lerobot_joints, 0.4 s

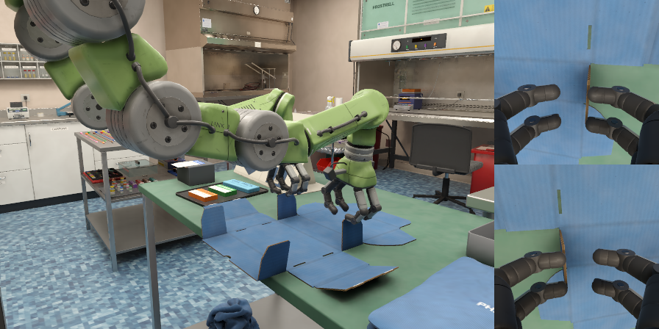R joints -5 27 37 39 146 125 52, 628 -111 72, 1 16 -99, -1 99 16, 26, tips 18 -18 127, 18 24 130, -18 24 130, -18 -18 127. L joints -6 28 31 45 144 128 52, 625 104 72, 1 -16 -99, 0 99 -16, 26, tips 18 18 127, 18 -25 130, -18 -25 131, -18 18 127. Torso joints 751. Base. Camera -12 -693 383, 52 83 -21, 84 -54 -1
{"right_j1.pos": -4.8, "right_j2.pos": 26.5, "right_j3.pos": 36.7, "right_j4.pos": 38.6, "right_j5.pos": 145.5, "right_j6.pos": 125.0, "right_j7.pos": 52.3, "right_grip.pos": 20, "right_thumb_x.pos": 18.1, "right_thumb_y.pos": -17.5, "right_thumb_z.pos": 126.8, "right_index_x.pos": 18.4, "right_index_y.pos": 24.2, "right_index_z.pos": 130.5, "right_middle_x.pos": -18.4, "right_middle_y.pos": 24.2, "right_middle_z.pos": 130.5, "right_ring_x.pos": -18.4, "right_ring_y.pos": -18.1, "right_ring_z.pos": 127.1, "left_j1.pos": -5.6, "left_j2.pos": 27.6, "left_j3.pos": 31.4, "left_j4.pos": 44.7, "left_j5.pos": 143.8, "left_j6.pos": 127.9, "left_j7.pos": 52.2, "left_grip.pos": 21, "left_thumb_x.pos": 18.5, "left_thumb_y.pos": 18.0, "left_thumb_z.pos": 127.1, "left_index_x.pos": 18.4, "left_index_y.pos": -24.5, "left_index_z.pos": 130.5, "left_middle_x.pos": -18.4, "left_middle_y.pos": -24.5, "left_middle_z.pos": 130.7, "left_ring_x.pos": -18.4, "left_ring_y.pos": 17.8, "left_ring_z.pos": 127.0, "t1.pos": 751.1, "forward.pos": 0.0, "left.pos": 0.0, "turn_left.pos": 0.0}

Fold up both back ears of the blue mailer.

{"right_j1.pos": -5.9, "right_j2.pos": 27.7, "right_j3.pos": 30.3, "right_j4.pos": 39.8, "right_j5.pos": 155.4, "right_j6.pos": 118.1, "right_j7.pos": 57.4, "right_grip.pos": 27, "right_thumb_x.pos": 18.1, "right_thumb_y.pos": -25.6, "right_thumb_z.pos": 132.0, "right_index_x.pos": 18.4, "right_index_y.pos": 24.3, "right_index_z.pos": 130.4, "right_middle_x.pos": -18.4, "right_middle_y.pos": 24.3, "right_middle_z.pos": 130.4, "right_ring_x.pos": -18.4, "right_ring_y.pos": -25.4, "right_ring_z.pos": 132.0, "left_j1.pos": -6.7, "left_j2.pos": 28.9, "left_j3.pos": 25.0, "left_j4.pos": 45.4, "left_j5.pos": 154.3, "left_j6.pos": 119.9, "left_j7.pos": 58.3, "left_grip.pos": 26, "left_thumb_x.pos": 18.5, "left_thumb_y.pos": 24.0, "left_thumb_z.pos": 131.2, "left_index_x.pos": 18.4, "left_index_y.pos": -24.9, "left_index_z.pos": 130.1, "left_middle_x.pos": -18.4, "left_middle_y.pos": -25.0, "left_middle_z.pos": 130.2, "left_ring_x.pos": -18.4, "left_ring_y.pos": 26.2, "left_ring_z.pos": 132.2, "t1.pos": 750.3, "forward.pos": -0.3, "left.pos": 0.0, "turn_left.pos": 0.0}
